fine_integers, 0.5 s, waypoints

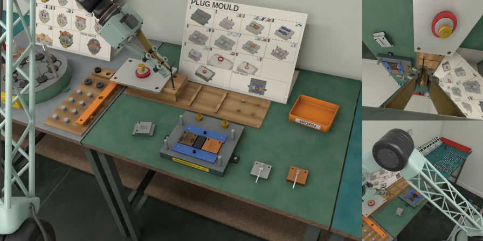R 779 88 910, 1 -70 -71, 100 1 0, 4. Base. Camera -55 -458 1672, 60 36 -72, 44 -90 -9
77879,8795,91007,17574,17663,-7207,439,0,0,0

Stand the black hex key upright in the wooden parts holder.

77949,8696,90407,17516,17681,-7354,1,-1,-18,-1
